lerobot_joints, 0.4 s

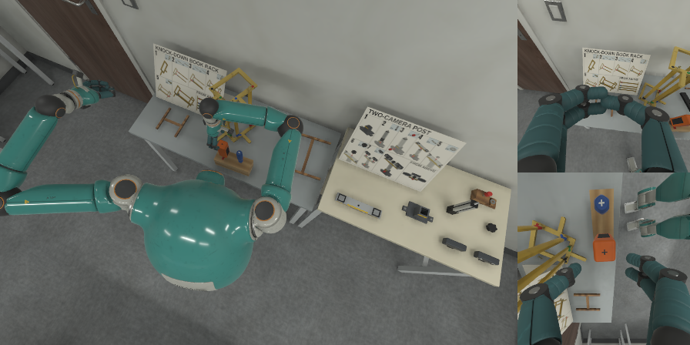R joints 100 32 -66 104 -87 97 105, 379 24 271, -1 -1 -100, -98 20 0, 64, tips 0 -41 145, 12 40 146, -12 39 146. L joints 100 133 -68 127 109 -47 103, 417 416 496, 80 -15 -58, -19 -98 0, 0, tips 0 5 129, 12 -4 130, -12 -3 130. Torso joints 465. Base. Camera -107 -221 1295, 33 4 -94, 15 -99 1
{"right_j1.pos": 99.8, "right_j2.pos": 32.0, "right_j3.pos": -65.6, "right_j4.pos": 104.2, "right_j5.pos": -86.8, "right_j6.pos": 97.4, "right_j7.pos": 104.7, "right_grip.pos": 51, "right_thumb_x.pos": 0.0, "right_thumb_y.pos": -41.4, "right_thumb_z.pos": 145.0, "right_index_x.pos": 11.5, "right_index_y.pos": 39.7, "right_index_z.pos": 146.5, "right_middle_x.pos": -11.5, "right_middle_y.pos": 39.5, "right_middle_z.pos": 146.5, "left_j1.pos": 100.3, "left_j2.pos": 133.1, "left_j3.pos": -67.6, "left_j4.pos": 126.6, "left_j5.pos": 109.3, "left_j6.pos": -47.0, "left_j7.pos": 102.8, "left_grip.pos": 0, "left_thumb_x.pos": 0.0, "left_thumb_y.pos": 4.8, "left_thumb_z.pos": 128.6, "left_index_x.pos": 11.5, "left_index_y.pos": -3.5, "left_index_z.pos": 130.4, "left_middle_x.pos": -11.5, "left_middle_y.pos": -3.3, "left_middle_z.pos": 130.0, "t1.pos": 465.3, "forward.pos": 0.0, "left.pos": 0.0, "turn_left.pos": 0.0}

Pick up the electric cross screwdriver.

{"right_j1.pos": 98.9, "right_j2.pos": 31.7, "right_j3.pos": -66.6, "right_j4.pos": 104.1, "right_j5.pos": -87.8, "right_j6.pos": 96.0, "right_j7.pos": 104.3, "right_grip.pos": 51, "right_thumb_x.pos": 0.0, "right_thumb_y.pos": -41.6, "right_thumb_z.pos": 145.0, "right_index_x.pos": 11.5, "right_index_y.pos": 40.1, "right_index_z.pos": 146.5, "right_middle_x.pos": -11.5, "right_middle_y.pos": 39.8, "right_middle_z.pos": 146.5, "left_j1.pos": 100.1, "left_j2.pos": 132.9, "left_j3.pos": -67.9, "left_j4.pos": 126.6, "left_j5.pos": 109.1, "left_j6.pos": -46.8, "left_j7.pos": 102.8, "left_grip.pos": 0, "left_thumb_x.pos": 0.0, "left_thumb_y.pos": 4.3, "left_thumb_z.pos": 128.5, "left_index_x.pos": 11.5, "left_index_y.pos": -3.1, "left_index_z.pos": 129.7, "left_middle_x.pos": -11.5, "left_middle_y.pos": -3.2, "left_middle_z.pos": 130.6, "t1.pos": 466.3, "forward.pos": 0.0, "left.pos": -0.1, "turn_left.pos": 0.0}
